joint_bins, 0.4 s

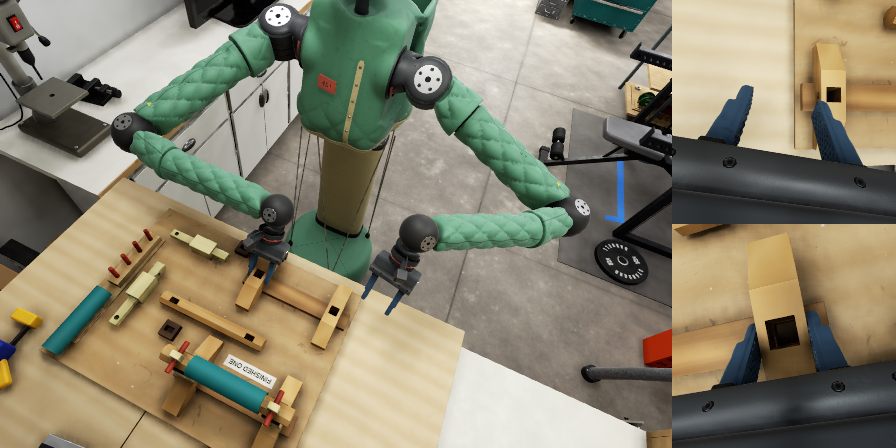R joints 72 29 -87 118 -139 91 87, 717 29 60, 54 0 -84, -1 -100 0, 42. L joints 44 70 -42 130 -122 76 42, 689 355 167, 56 -11 -82, -19 -98 0, 58. Torso joints 862. Base. Camera 1084 326 1018, -54 -15 -83, -41 91 10

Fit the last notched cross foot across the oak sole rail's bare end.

128 128 124 126 126 125 130 74 128 128 128 128 128 128 128 134 128 128 128 128
